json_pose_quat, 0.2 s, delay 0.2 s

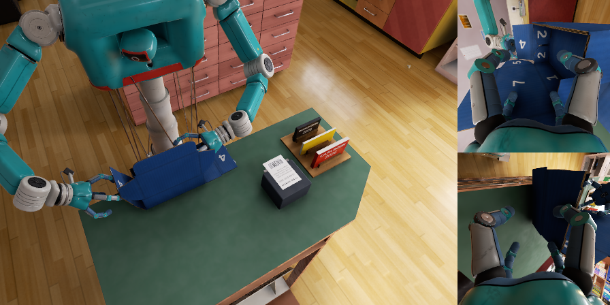R 459 -266 85, -4 71 -71, 67 54 50, 80, tips 0 -47 123, 47 0 123, 0 46 123, -46 0 123. L 430 -8 103, 8 -97 -23, -69 11 -71, 94, tips 0 53 123, 54 0 123, 0 -54 123, -54 0 123. Base. Camera 1003 -132 918, -53 26 -81, 43 90 1
{"right": {"position": [0.459, -0.266, 0.085], "rotation": [0.156, -0.325, -0.865, -0.349], "gripper": 0.080, "thumb": [0.000, -0.047, 0.123], "index": [0.047, 0.000, 0.123], "middle": [0.000, 0.046, 0.123], "ring": [-0.046, 0.000, 0.123]}, "left": {"position": [0.430, -0.008, 0.103], "rotation": [0.206, 0.315, -0.717, 0.587], "gripper": 0.094, "thumb": [0.000, 0.053, 0.123], "index": [0.054, 0.000, 0.123], "middle": [0.000, -0.054, 0.123], "ring": [-0.054, 0.000, 0.123]}, "base": [0.000, 0.000, 0.000]}

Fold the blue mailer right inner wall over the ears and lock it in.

{"right": {"position": [0.456, -0.210, 0.093], "rotation": [0.154, -0.328, -0.864, -0.349], "gripper": 0.081, "thumb": [0.000, -0.047, 0.122], "middle": [0.000, 0.048, 0.124], "ring": [-0.047, 0.000, 0.123]}, "left": {"position": [0.429, -0.007, 0.091], "rotation": [0.214, 0.321, -0.715, 0.583], "gripper": 0.098, "thumb": [0.000, 0.058, 0.122], "ring": [-0.070, 0.000, 0.120]}}
